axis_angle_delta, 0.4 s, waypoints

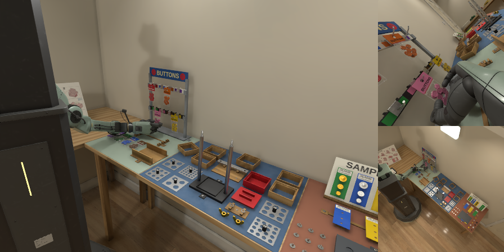R 270 -685 76, 22 -97 -7, -97 -22 1, 23, tips 22 27 129, 23 86 131, 8 54 76, -13 52 68. Base. Camera -827 -32 552, 72 -60 -36, -63 -78 4

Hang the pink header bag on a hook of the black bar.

position: 0.0 0.0 0.0; rotation: 0.89 0.44 0.10 0.1; gripper: 2.5; thumb: 0.0 -0.1 0.0; index: 0.0 0.1 0.0; middle: 0.0 0.0 0.0; ring: 0.0 0.0 0.1
base: 0.0 0.0 0.0
